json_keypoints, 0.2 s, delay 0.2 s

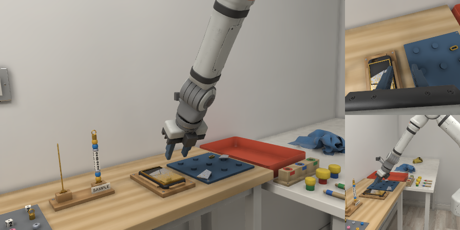R 689 201 69, 56 13 -82, 20 -98 -2, 42. Camera -109 401 320, 96 -23 -17, -24 -97 -5
{"arm": {"points": [621.9, 185.8, 166.8, 683.2, 231.5, 69.3, 695.5, 170.7, 68.3]}}

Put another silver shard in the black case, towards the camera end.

{"arm": {"points": [633.0, 156.9, 167.6, 686.9, 210.3, 69.6, 706.4, 151.5, 67.9]}}
